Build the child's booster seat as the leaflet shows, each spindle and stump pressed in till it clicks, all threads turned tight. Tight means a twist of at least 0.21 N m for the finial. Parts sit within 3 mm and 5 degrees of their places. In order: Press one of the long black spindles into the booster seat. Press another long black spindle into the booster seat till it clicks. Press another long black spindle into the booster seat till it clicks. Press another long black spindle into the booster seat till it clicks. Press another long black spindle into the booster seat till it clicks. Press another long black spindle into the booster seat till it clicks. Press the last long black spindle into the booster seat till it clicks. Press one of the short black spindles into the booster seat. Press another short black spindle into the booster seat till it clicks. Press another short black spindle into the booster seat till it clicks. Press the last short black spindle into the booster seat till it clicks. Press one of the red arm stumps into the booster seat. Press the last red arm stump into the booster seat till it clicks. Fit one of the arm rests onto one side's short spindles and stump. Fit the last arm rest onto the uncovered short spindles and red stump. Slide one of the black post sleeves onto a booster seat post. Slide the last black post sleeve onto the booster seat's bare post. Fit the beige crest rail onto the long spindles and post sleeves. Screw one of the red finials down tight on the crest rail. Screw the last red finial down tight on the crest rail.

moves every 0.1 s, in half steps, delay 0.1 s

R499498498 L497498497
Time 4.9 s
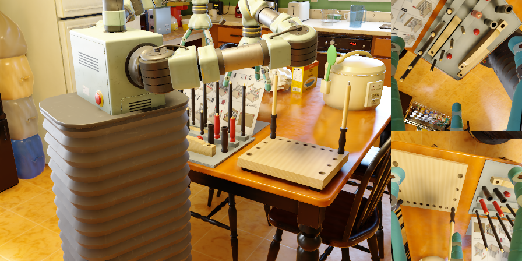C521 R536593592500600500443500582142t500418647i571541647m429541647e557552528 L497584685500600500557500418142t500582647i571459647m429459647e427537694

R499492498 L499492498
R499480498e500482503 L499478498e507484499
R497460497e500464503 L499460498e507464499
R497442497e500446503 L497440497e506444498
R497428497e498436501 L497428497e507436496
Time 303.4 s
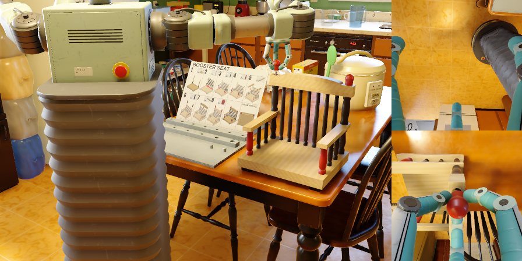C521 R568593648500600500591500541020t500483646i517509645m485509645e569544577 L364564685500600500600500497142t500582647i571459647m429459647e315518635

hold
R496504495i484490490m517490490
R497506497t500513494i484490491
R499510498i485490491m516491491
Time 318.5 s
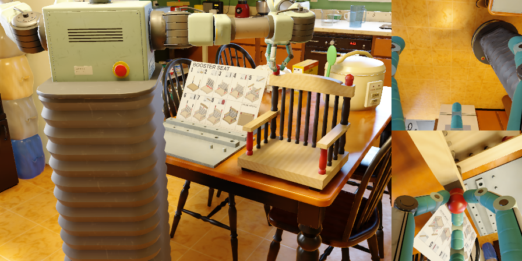C521 R568595647500600499400500509023t500481645i517509645m483511645e569546578 L364564685500600500600500497142t500582647i571459647m429459647e315518635

R499494498502652499500
R499494498500652500500
R499494498500652500500t500526484i468484477m530480476
R499494498500652500500t500513494i483492491m516489491
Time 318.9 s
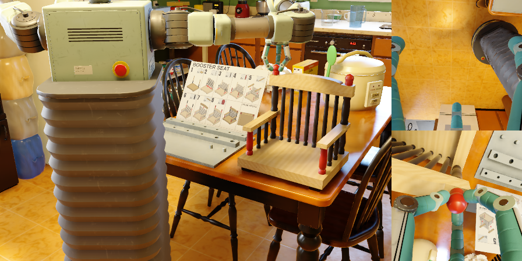C521 R568595647500600499442500582023t500481645i517509645m483511645e569547578 L364564685500600500600500497142t500582647i571459647m429459647e315518635

R499494498502652499500t500499500i500500501m501500500
R499494498502594499500t500499500i501501500m499501500
R499496498502500499500t500498500i501502500m498501500
R499496498500412500500t500498499i502502499m497501499
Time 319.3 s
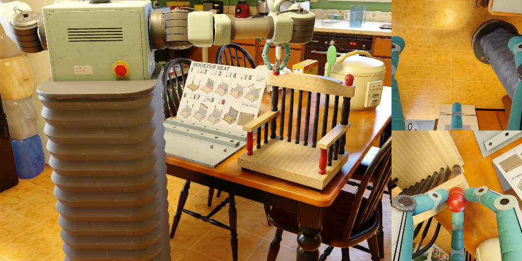C521 R568594648500600500511500599028t500478646i520509646m482512646e569547578 L364564685500600500600500497142t500582647i571459647m429459647e315518635

R499498498500366500500t500498500m497501500
R496498498500352500500t500498500i502501500
R496498498500350500500t500499500
R497496497500348500500t500498500i501501500m499501500
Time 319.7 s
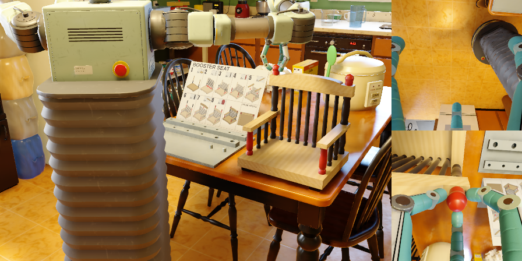C521 R568594648500600500444500583033t500475646i521511645m479513645e569547578 L364564685500600500600500497142t500582647i571459647m429459647e315518635

R497496497500348500500i502502501m498501501
R497496497500348500500t500498501m497501501
R497498497500348500500t500498501
R497498497500348500500i501501500
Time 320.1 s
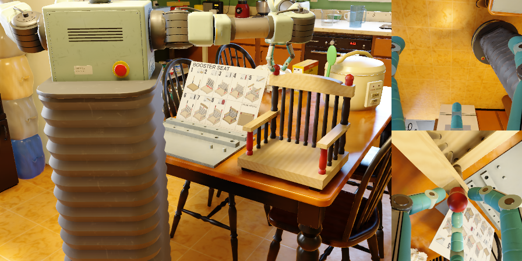C521 R568594648499600500400499501038t500473647i523513646m477514646e569547578 L364564685500600500600500497142t500582647i571459647m429459647e315518635

R497498497502348499500i501501500
R496496498502348499500e498492504 Le505500503
R497496497502348499500
R497494497500348500500
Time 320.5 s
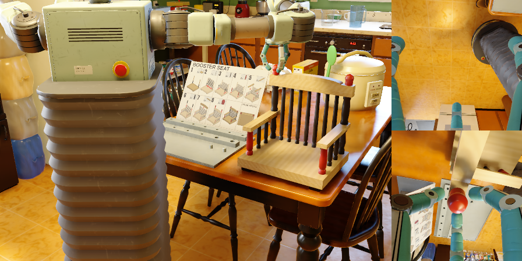C521 R568595648500600500427500432039t500472647i524514646m476514646e569546578 L364564685500600500600500497142t500582647i571459647m429459647e315518635

R497496497500348500500
R497496497500348500500
R497498497500348500500
R499498498500350500500
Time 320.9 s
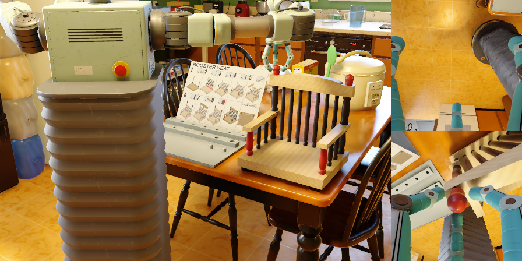C521 R568594648500600500515500401039t500472647i524514646m476514646e569545577 L364564685500600500600500497142t500582647i571459647m429459647e315517635

R497496497500350500500
R499496498500348500500
R497496497500348500500
R497496497500348500500
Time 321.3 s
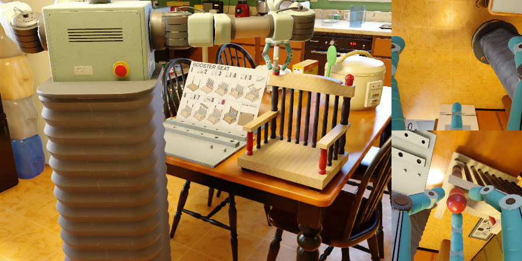C521 R568594648500600500578500438039t500472647i524514646m476514646e569545577 L364564685500600500600500497142t500582647i571459647m429459647e315517635

R497496497500348500500t500501500
R497496497500348500500t500505500i493496500m507495500
R499498498500348500500i491495500m508495500
R499498498500378500500t500505500i496498500m504498500
